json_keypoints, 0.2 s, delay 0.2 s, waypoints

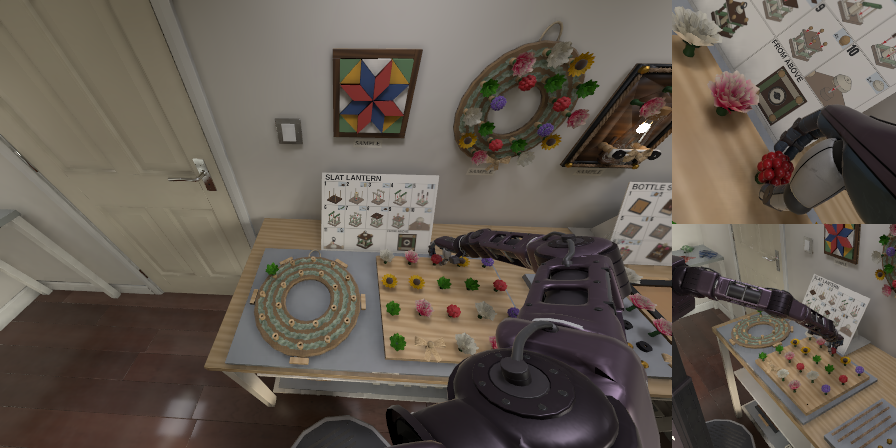R 408 -566 71, 0 0 -100, 100 -8 0, 33, tips 13 17 104, 20 62 105, 5 63 105, -8 34 54, -18 33 48. Base. Head -26 44. Camera 124 -40 706, 65 -31 -70, -44 -90 0
{"arm": {"points": [407.8, -566.2, 191.5, 381.6, -564.1, 71.5, 434.2, -568.5, 71.5], "thumb": [12.8, 17.0, 104.3], "index": [19.5, 62.2, 105.3], "middle": [5.3, 62.6, 105.0], "ring": [-8.3, 33.7, 53.7], "little": [-17.9, 33.3, 48.3]}, "base": [0.0, 0.0, 0.000], "head": [-0.452, 0.768]}

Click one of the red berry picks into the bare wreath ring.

{"arm": {"points": [407.7, -565.8, 191.5, 389.3, -564.8, 71.4, 426.9, -567.9, 71.6], "thumb": [12.8, 22.0, 103.4], "index": [19.5, 58.6, 104.2], "middle": [5.3, 59.2, 104.1], "ring": [-8.3, 33.6, 50.8], "little": [-17.6, 33.1, 45.5]}, "base": [0.5, 0.5, 0.000], "head": [-0.451, 0.768]}
